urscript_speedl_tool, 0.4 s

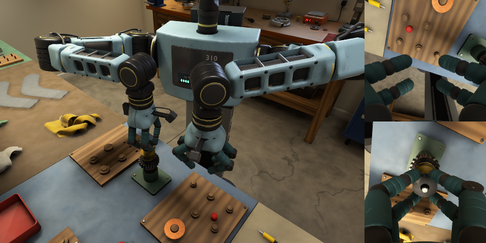R -101 450 480, 0 100 0, -33 0 -95, 10, tips 19 -13 129, 19 13 130, -19 12 130, -19 -13 130. L 49 425 371, 0 100 0, -94 0 34, 29, tips 19 23 109, 19 -23 109, -19 -23 109, -19 23 109. Base. Camera 1467, 0 61 79, 100 0 0

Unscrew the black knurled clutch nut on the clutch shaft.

speedl(in_tool([0.001, -0.001, 0.000, 0.00, 0.02, -1.69]), a=5) # right
rq_move(255) # right
set_thumb([0.000, 0.000, 0.000]) # right
set_index([0.000, 0.000, 0.000]) # right
set_middle([0.000, 0.000, 0.000]) # right
set_ring([0.000, 0.000, 0.000]) # right
speedl(in_tool([0.000, -0.001, 0.000, 0.00, 0.00, 0.00]), a=5) # left
rq_move(189) # left
set_thumb([0.000, 0.000, 0.000]) # left
set_index([0.000, 0.000, 0.000]) # left
set_middle([0.000, 0.000, 0.000]) # left
set_ring([0.000, 0.000, 0.000]) # left
set_base([0.000, 0.000, 0.000])
